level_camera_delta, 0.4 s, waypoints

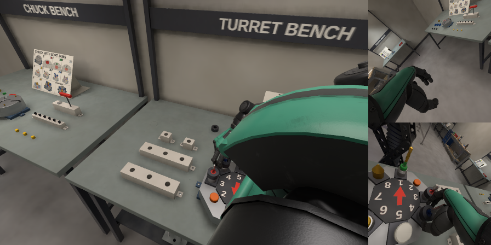R 162 557 460, 2 100 0, -85 2 -53, 43, tips 15 17 124, 24 75 125, 6 75 125, -10 41 59, -22 41 53. L -607 230 -120, 0 100 -1, 79 -1 -62, 43, tips 15 -17 125, 24 -76 125, 6 -76 125, -10 -41 66, -22 -39 59. Base. Head -51 38. Camera 678, 0 62 79, 100 0 0

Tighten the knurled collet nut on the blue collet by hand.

R502499499499408500499t500500501i500500500m500500500r500500505l501497505 L500500499t500500500m500500500r500500500l501500500
